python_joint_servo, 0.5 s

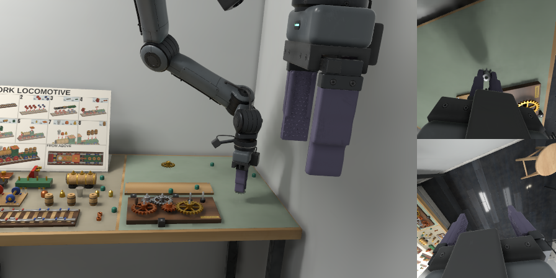R joints -6 107 -12 130 -65 2 129, 303 -437 414, 0 0 -100, 0 -100 0, 94. L joints 1 30 -22 77 -53 -54 52, 348 308 51, 0 0 -100, -33 -95 0, 17. Torso joints 767. Base. Camera 192 -791 514, 4 96 -28, 100 -2 7
right.servo_j([-0.109, 1.868, -0.207, 2.267, -1.138, 0.030, 2.259])
right.gripper.move(0.094)
left.servo_j([0.020, 0.527, -0.379, 1.345, -0.924, -0.936, 0.908])
left.gripper.move(0.017)
torso.move(0.767)
base.move(0.000, 0.000, 0.000)

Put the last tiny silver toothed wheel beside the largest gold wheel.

right.servo_j([-0.112, 1.866, -0.206, 2.267, -1.138, 0.027, 2.259])
left.servo_j([-0.207, 0.572, -0.323, 1.686, -1.024, -1.037, 1.145])
left.gripper.move(0.000)
